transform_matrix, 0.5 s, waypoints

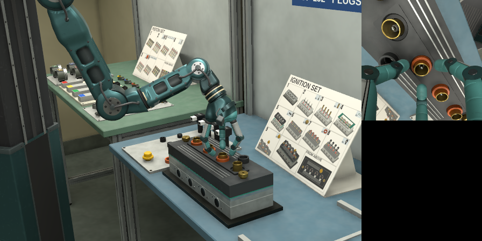R 465 174 143, 0 0 -100, -97 22 0, 46, tips 0 -31 152, 27 16 152, -27 16 152. Base. Camera 910 -1139 715, -38 87 -33, 92 38 -6
matrix: -0.222 -0.975 0.004 0.465 -0.975 0.222 -0.002 0.174 0.001 -0.005 -1.000 0.143; gripper: 0.046; thumb: 0.000 -0.031 0.152; index: 0.027 0.016 0.152; middle: -0.027 0.016 0.152
base: 0.000 0.000 0.000

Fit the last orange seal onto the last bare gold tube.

matrix: -0.278 -0.960 0.028 0.373 -0.961 0.278 0.001 0.245 -0.008 -0.027 -1.000 0.166; gripper: 0.052; thumb: 0.000 -0.034 0.152; index: 0.030 0.017 0.152; middle: -0.030 0.017 0.152
